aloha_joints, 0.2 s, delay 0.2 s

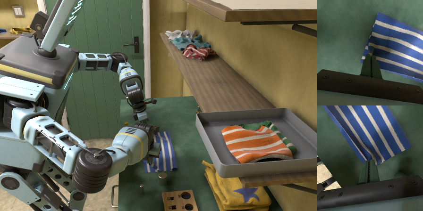R joints 93 45 -92 108 -106 61 -3, 474 -141 851, 13 31 -94, 92 -38 0, 2. L joints 101 32 -103 108 -119 76 90, 478 130 847, 25 4 -97, 14 -99 -1, 2. Torso joints 451. Base. Camera 416 -1027 1600, 10 88 -47, 99 -11 0
[1.769, 0.567, -1.789, 1.893, -2.075, 1.327, 1.574, 0.02, 1.625, 0.786, -1.600, 1.888, -1.850, 1.059, -0.056, 0.01, 0.451, 0.000, 0.000, 0.000]

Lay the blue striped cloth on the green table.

[1.766, 0.563, -1.811, 1.892, -2.085, 1.309, 1.587, 0.00, 1.612, 0.782, -1.610, 1.887, -1.868, 1.054, -0.056, 0.01, 0.452, 0.000, 0.000, 0.000]
